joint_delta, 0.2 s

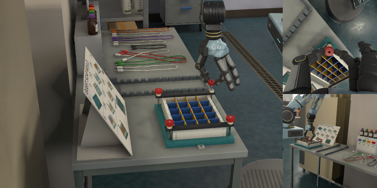R joints 17 42 53 136 -63 34 -60, 436 217 1011, -4 3 -100, -84 54 5, 25, tips 0 -27 175, 30 96 176, 0 22 178, -30 101 174. Torso joints 660. Base. Camera 571 1829 1736, 9 -89 -44, -100 -9 -2

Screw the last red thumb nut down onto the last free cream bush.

R494502492501491495509486t500514495i500500500m500480492r500500500 B500500500
